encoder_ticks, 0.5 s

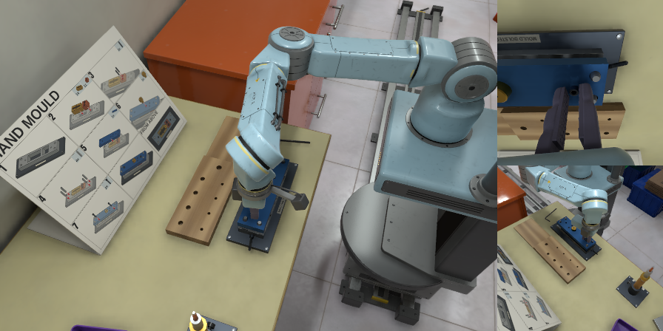R joints -10 86 95 91 133 -116 -51, 423 433 806, -1 0 -100, -19 98 0, 13. Torso joints 428. Camera 289 852 1520, 21 -58 -79, -95 -33 -1
1932,3028,3124,3082,3563,730,1466,13,428

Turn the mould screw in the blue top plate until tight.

1918,3131,3255,3103,3595,512,851,13,426
